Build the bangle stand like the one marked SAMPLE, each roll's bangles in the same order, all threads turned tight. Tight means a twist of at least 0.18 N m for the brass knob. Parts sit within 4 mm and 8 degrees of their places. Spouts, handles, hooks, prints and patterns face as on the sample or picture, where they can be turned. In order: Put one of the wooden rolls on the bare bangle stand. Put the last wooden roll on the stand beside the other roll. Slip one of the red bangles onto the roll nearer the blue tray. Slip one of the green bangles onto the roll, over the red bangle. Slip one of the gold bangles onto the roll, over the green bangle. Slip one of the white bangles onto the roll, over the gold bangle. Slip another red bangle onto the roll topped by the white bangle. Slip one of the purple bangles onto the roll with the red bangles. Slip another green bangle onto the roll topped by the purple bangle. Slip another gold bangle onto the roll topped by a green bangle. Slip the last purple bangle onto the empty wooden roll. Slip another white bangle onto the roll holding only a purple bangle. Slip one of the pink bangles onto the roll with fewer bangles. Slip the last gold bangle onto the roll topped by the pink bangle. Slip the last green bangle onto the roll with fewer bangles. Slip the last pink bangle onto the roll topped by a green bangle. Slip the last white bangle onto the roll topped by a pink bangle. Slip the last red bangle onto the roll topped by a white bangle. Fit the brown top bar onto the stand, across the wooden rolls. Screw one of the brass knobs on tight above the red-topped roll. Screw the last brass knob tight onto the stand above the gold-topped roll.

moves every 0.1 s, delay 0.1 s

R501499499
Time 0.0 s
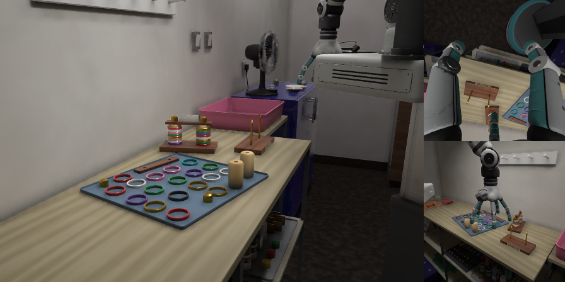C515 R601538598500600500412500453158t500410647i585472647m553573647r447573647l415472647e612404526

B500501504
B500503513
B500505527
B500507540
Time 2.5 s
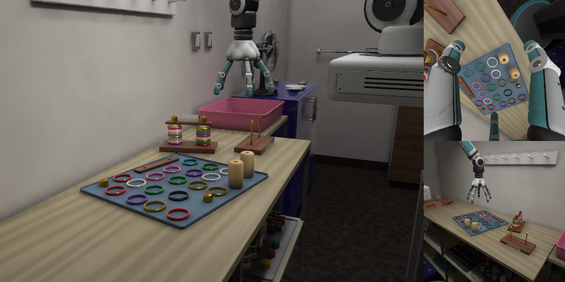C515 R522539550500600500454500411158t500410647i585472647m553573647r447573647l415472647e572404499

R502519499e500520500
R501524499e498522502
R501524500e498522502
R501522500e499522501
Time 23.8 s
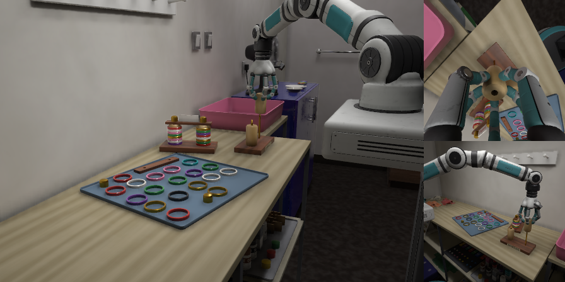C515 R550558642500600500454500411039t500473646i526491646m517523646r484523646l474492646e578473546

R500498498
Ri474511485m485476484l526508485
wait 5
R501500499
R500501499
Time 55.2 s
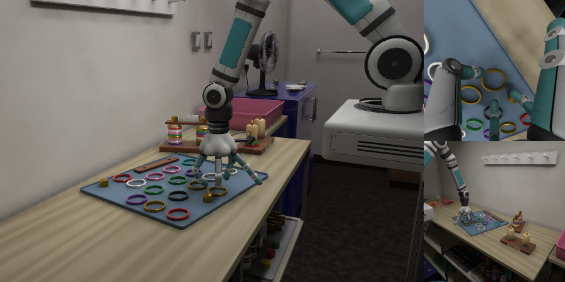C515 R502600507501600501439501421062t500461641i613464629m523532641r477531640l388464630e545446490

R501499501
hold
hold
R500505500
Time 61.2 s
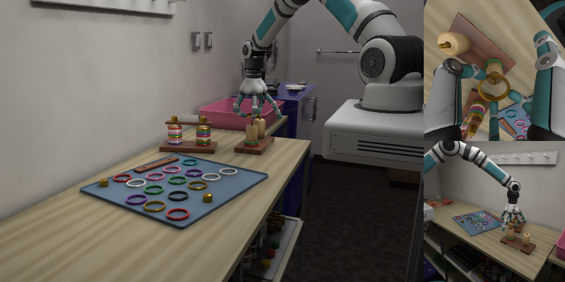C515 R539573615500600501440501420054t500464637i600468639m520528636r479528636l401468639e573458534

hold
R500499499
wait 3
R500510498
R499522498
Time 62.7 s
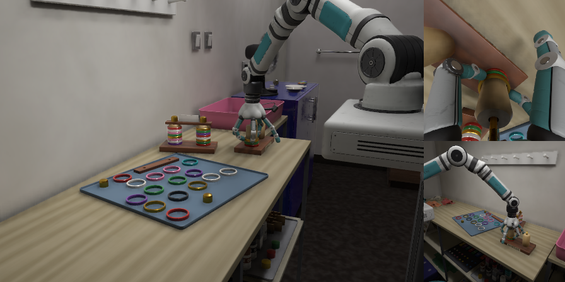C515 R538598615501600501440501420054t500464637i600468639m520528636r479528636l401468639e569470541

hold
hold
R501500499t500502499m500499500r501499500
R501501499t500501500m500499500r500499500
R501499499t500499501m500500501r500500501
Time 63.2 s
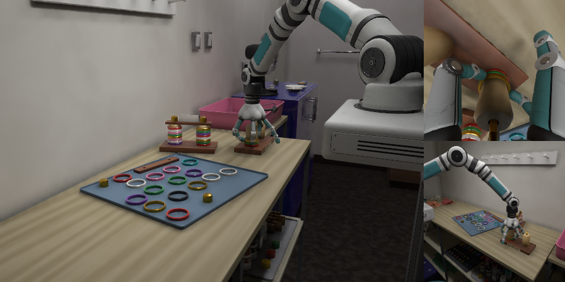C515 R538598615500600501440501420055t500464637i600468639m521528636r479528636l401468639e569471541

R501496499m500501501r499501501
R500487499m501501502r499501502
R500475499t500499501m501501502r499501502
R500461498t500498503m502502503r499502503
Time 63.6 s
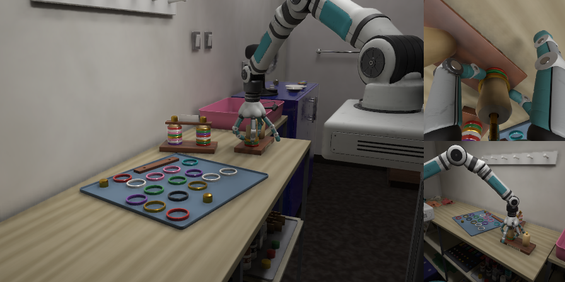C515 R538594615500600501440501420058t500463639i600468639m521530638r478530638l401468639e569470541

R500453496t500499502i506498496r499502503l494498496
R495453487i510497493l490497493
R489459476499499500500t500499500i510497493m500500501l490497492
R483470464499498500500t500499500i507497495l493498494
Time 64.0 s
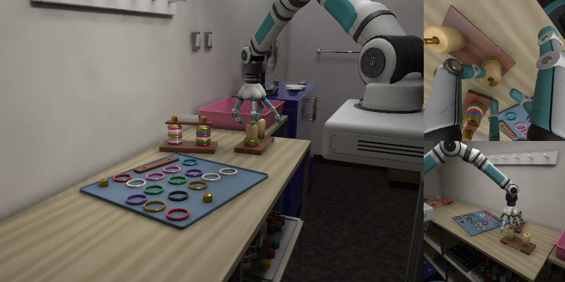C515 R536576611500600501440501420062t500461641i607466634m523532640r477532641l393465635e571459534

R479482457500497500500i504498497
R477491453500496500500l497499498
R477496452500495500500t500501500i501500499
R477498452500495500500
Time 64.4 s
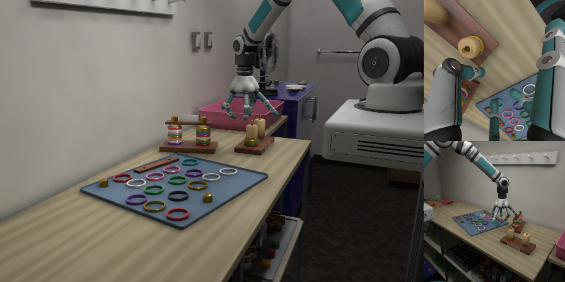C515 R527569593500600501444501417063t500460641i612464630m523531641r477532641l388464630e570448522

R478500452499496500500
R478502453499496500500
R478503453499496500500
R477505453500495500500
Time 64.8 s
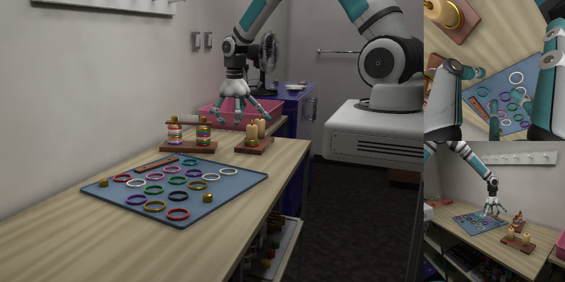C515 R517570572501600501450501414062t500461641i612464629m523531641r477532641l387464629e566442512

R478508453500495500500
R479513454499496500500
R479517456499496501500
R480522459499496501500
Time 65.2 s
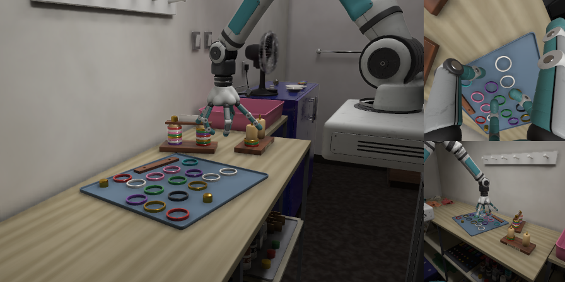C515 R506574552501600501455502410062t500461641i613464629m523531641r477532641l387464629e562440504

R482528462500496500500
R486535470500497500500
R491538478499498501500
R495534488499499501500
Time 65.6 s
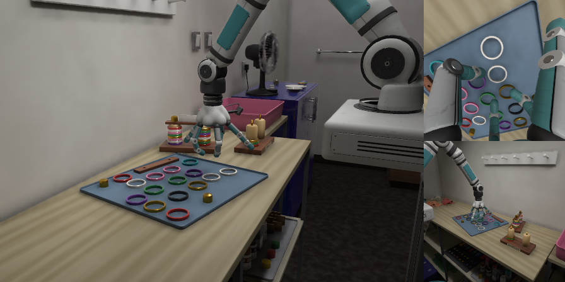C515 R499588538501600501460502408062t500461641i613464629m523531641r477532641l387464629e553445501

R499527495
R501518498
R501510499
R501504500
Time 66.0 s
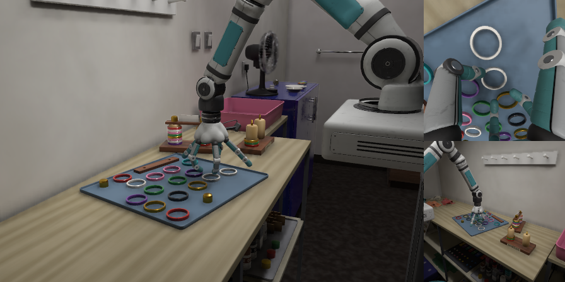C515 R498599535501600501461501408062t500461641i613464629m523531641r477532641l387464629e546451504

hold
R501499501
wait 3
R501499501
hold
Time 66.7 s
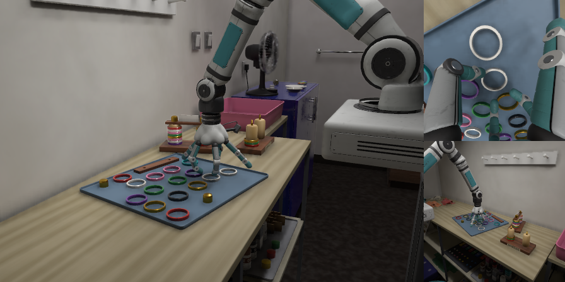C515 R498600535500600501461501408062t500461641i613464629m523531641r477532641l387464629e545452504

hold
hold
R501505500
R501511500
R500513500
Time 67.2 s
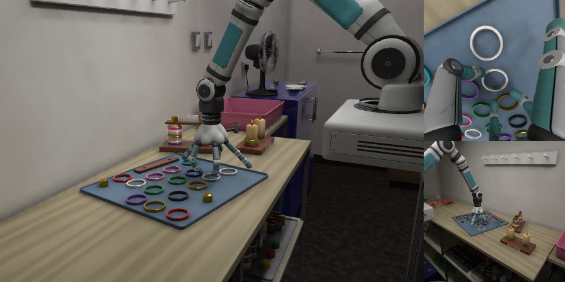C515 R498600535500600501461501408062t500461641i613464629m523531641r477532641l387464629e545453505

R501511500
R502510500
R501508500
R501504500
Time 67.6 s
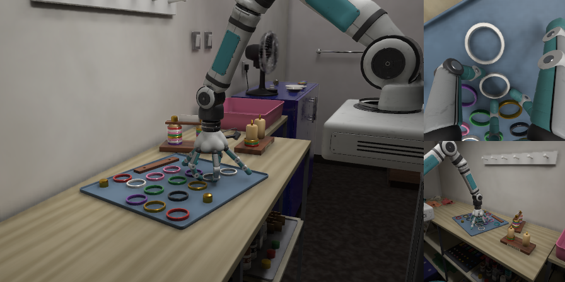C515 R498606536500600501461501408062t500461641i613464629m523531641r477532641l387464629e542456506

R501503500
hold
hold
R501504500t500503496m497497496r502497496
R501506500t500507492m495495492r504494492
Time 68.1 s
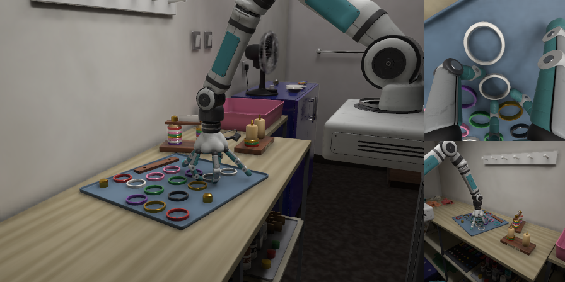C515 R498606536500600501461501408062t500461641i613464629m523531640r477532640l387464629e542457507

R501506500t500510493m494492493r504495494
R501504499t500504498m501500500r501500500
R501503498t500502503i498500502m500500501r501499501l502500501
R501502498i495501504m499499501l504501504
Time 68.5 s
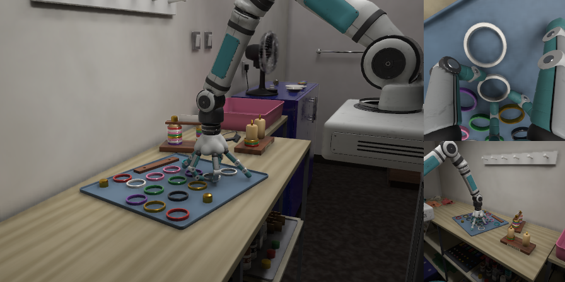C515 R498608536501600501461501408054t500464635i613464629m520528635r479528635l387464629e541458507

R501499498i495502505l506502505
R501494498t500504499i495502504m498497498r502497498l506502505
R501484499i495502504l505502504
R502471501l505502504
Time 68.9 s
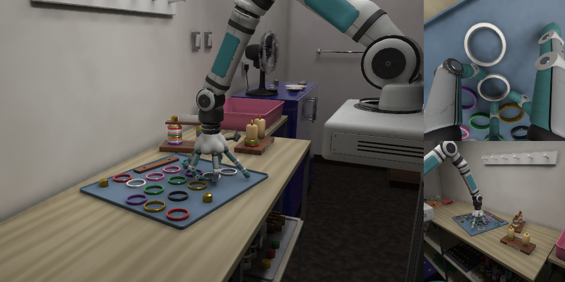C515 R498607536501600502461502408055t500463638i608465633m520528636r479528636l392465634e542457506

R505459506t500504498i496501503l505502503
R508452513
R512452523
R516458532
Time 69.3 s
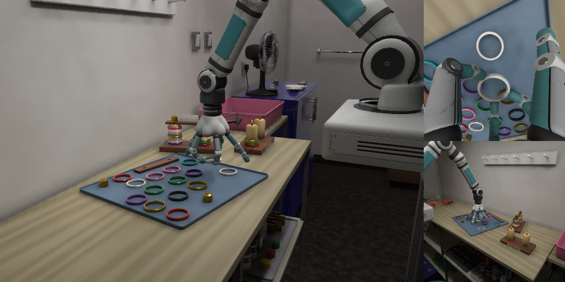C515 R499591538500600501461501408054t500464637i603467638m520528635r480528635l399468639e550447503

R520465539i498501501l501500501
R523471543
R524477545
R524482547
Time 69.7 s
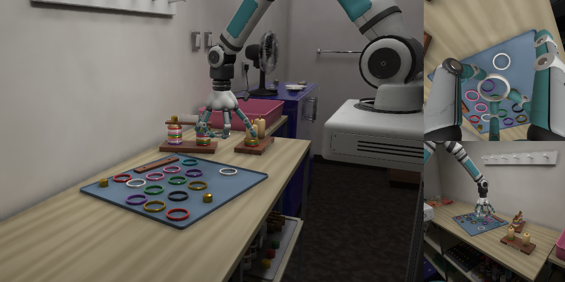C515 R507575554500600501461500408054t500464637i600468639m520528635r480528635l400468639e561441505

R525486548
R525489548
R525492549
R526494549
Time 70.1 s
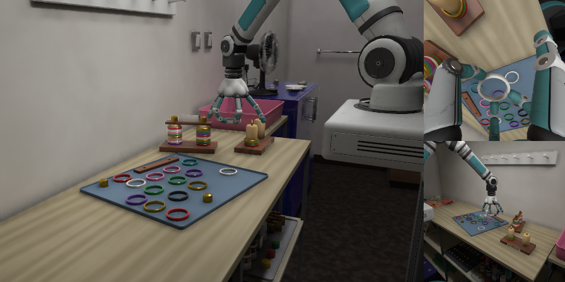C515 R518569575500600500461500408054t500464637i600468639m520528635r480528635l401468640e567442512

R526495549
R526496549
R525499549
R524502547
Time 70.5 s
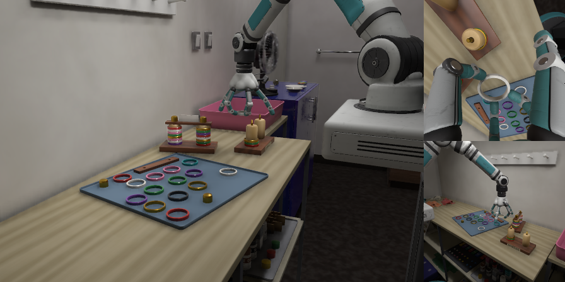C515 R529567596500600500461500408054t500464637i600468639m520528635r480528635l401468640e570448522

R521507539
R516513529
R509514515
R503511505i499500500m499499499
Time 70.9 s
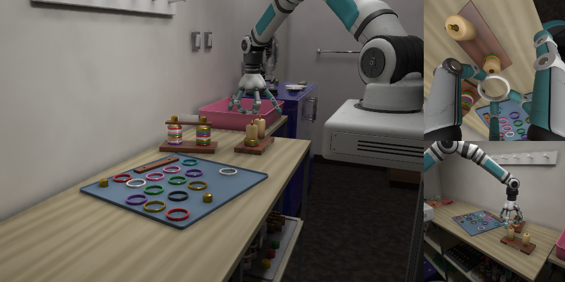C515 R537569612500600500461500408054t500464637i600468639m520528635r480528635l401468640e573456532

R500505499
R500501498501500500500
hold
hold
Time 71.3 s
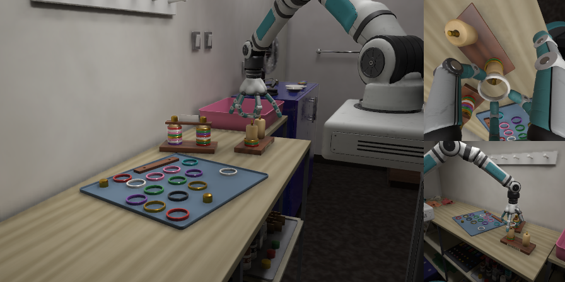C515 R539574615500600501461501408054t500464637i599468639m520528635r480528635l401468640e572458534

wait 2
R500499498
hold
R500499498
hold
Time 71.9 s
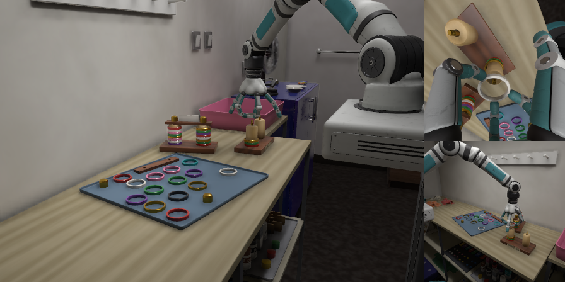C515 R538574615500600501461501408054t500464637i599468639m520528635r480528635l401468640e572458534

hold
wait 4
R501509499
R501520499
R500528499
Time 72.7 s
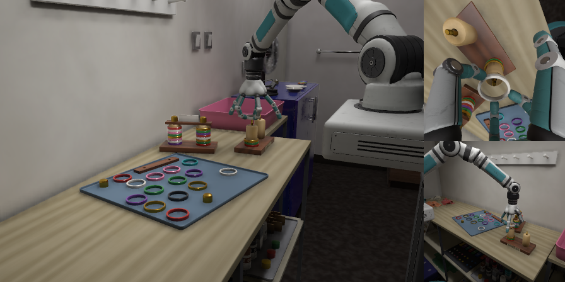C515 R538577615500600501461501408054t500464637i599468639m520528635r480528635l401468640e572459534

R500531499
R501532499
R501529499
R500521499
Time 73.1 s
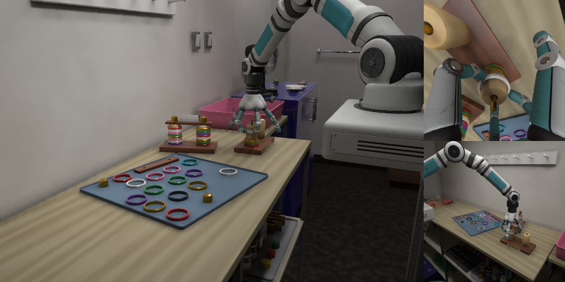C515 R538590615500600501461501408054t500464637i599468639m520528635r480528635l401468640e570465539

R500513499
R501505498
hold
hold
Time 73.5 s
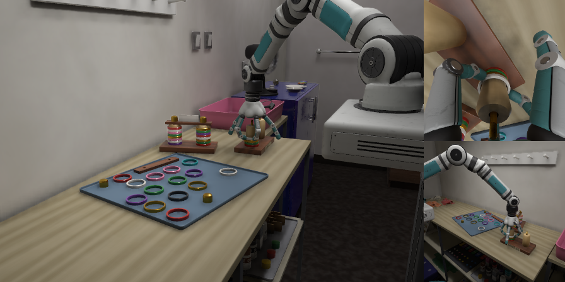C515 R538596615500600501461501408054t500464637i599468639m520528635r480528635l401468640e569469541

R500499499
Rt500503499r501498500
R500500499t500501500m500499500r500499500
Rt500500501m500500501r500500501
Rt500499501m501501501r500501501
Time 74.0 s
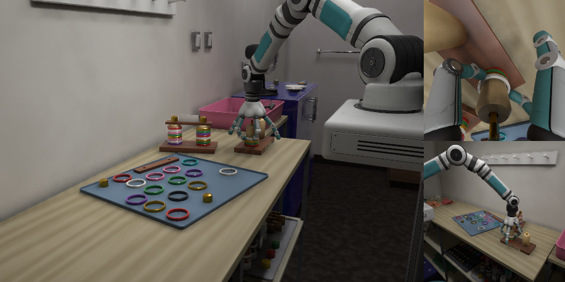C515 R538596615500600501461501408055t500463638i599468639m521528635r479529636l401468640e569469541

R501496499m501501501r499501501
R501486499m501501502r499501502
R501474499t500497503m501502503r498502503
R500461498t500498503i503499498m501502504l497499498
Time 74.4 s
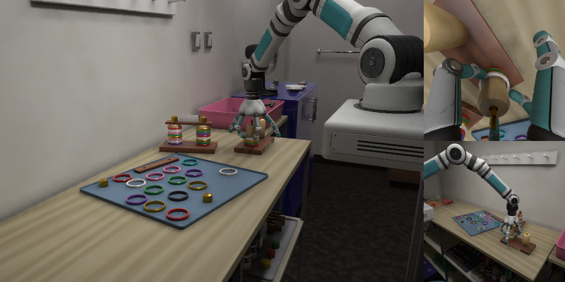C515 R538592615500600501461501408058t500463639i599468639m522530637r478530638l401468640e570468540

R498453495t500499501i507498495m501501502l492497494
R493454482i508497495r500500501l490497492
R488463468i507498495l491497493
R483476458500501500500i506498495l494498495
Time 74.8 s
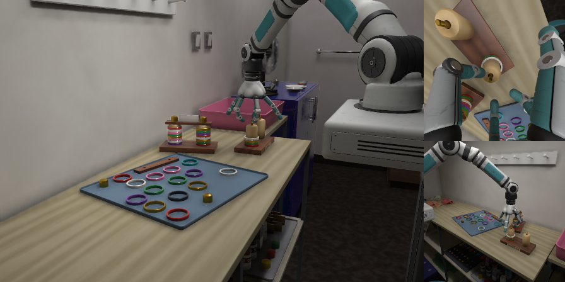C515 R536574610500600501461501408062t500461640i607465634m523531640r477532640l393465634e572457533

R481487452500502500500i505498496l496499497
R480494450499502500500
R480498450499502500500
R480500450499503500500
